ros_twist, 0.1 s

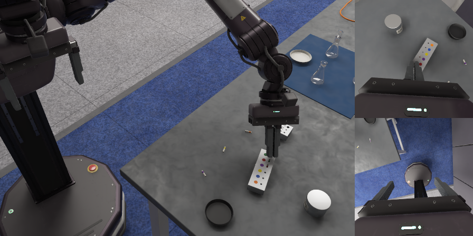R 373 52 294, 0 0 -100, 0 -100 0, 110. L 606 467 39, 48 -31 -82, -54 -84 0, 3. Camera 896 -31 715, -56 40 -72, 58 81 0

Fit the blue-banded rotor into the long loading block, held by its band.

right_twist: {linear: {x: 0.000, y: 0.000, z: 0.000}, angular: {x: 0.00, y: 0.00, z: 0.00}}
right_gripper: {position: 0.110}
left_twist: {linear: {x: -0.004, y: 0.000, z: 0.033}, angular: {x: 0.00, y: 0.00, z: 0.00}}
left_gripper: {position: 0.000}
